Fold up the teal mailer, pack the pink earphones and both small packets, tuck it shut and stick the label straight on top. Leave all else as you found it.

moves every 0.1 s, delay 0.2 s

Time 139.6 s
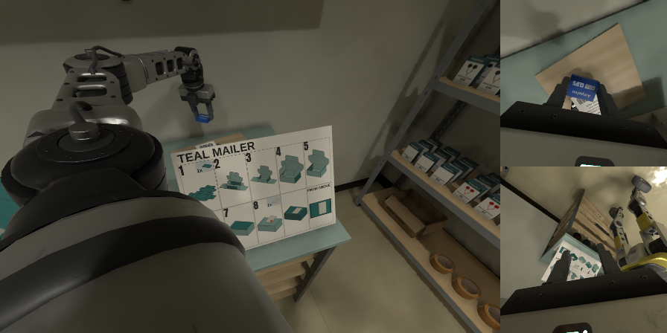C544 R609565245469588537465526410050e605547163 L460592420506598518596500472051e434532341 E555543

L543467497502506499500
Re500500499 L543466496501506499500e518493509
L543466496501507500500e521490508
L542465496502507500500
L541467496502506499500
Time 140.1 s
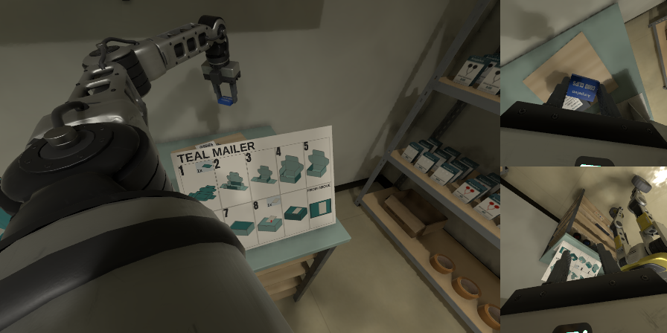C544 R609565245469588537465526410050e605547163 L484573418509597520592499460051e441531344 E555543

L539469497501506499500
L532475498501505499500
L524482498501503500500
L512490499
hold
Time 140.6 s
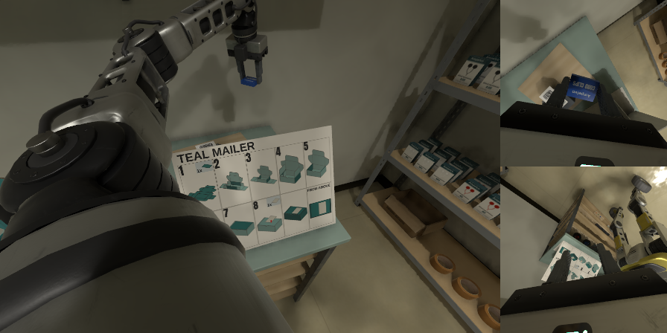C544 R609565245469588537465526410050e605547163 L504557416513597522587500451051e454525349 E555543

hold
L500501500
hold
B498500499
B493500497
B486500493
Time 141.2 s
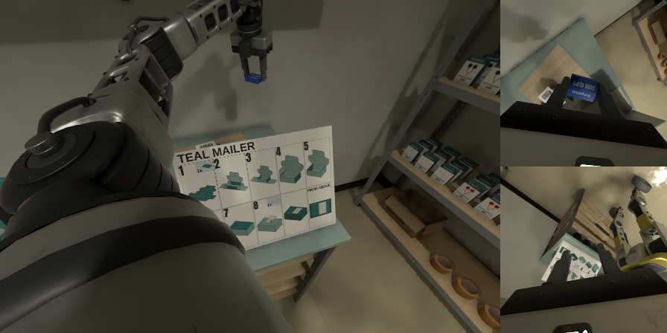C544 R609565245469588537465526410050e605547163 L506555416513597522587500450051e457524349 E555543

B479500490
B472500486
B465501483
B459501480
B453501477
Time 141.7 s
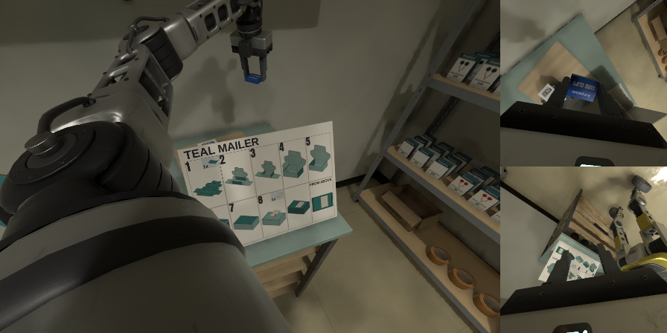C544 R609565245469588537465526410050e605547163 L506556416512597522587500450051e457524349 E555543

L500499500 B448501474
R500500499 B443501471
B440502470
B436502468
L500500500 B433502467
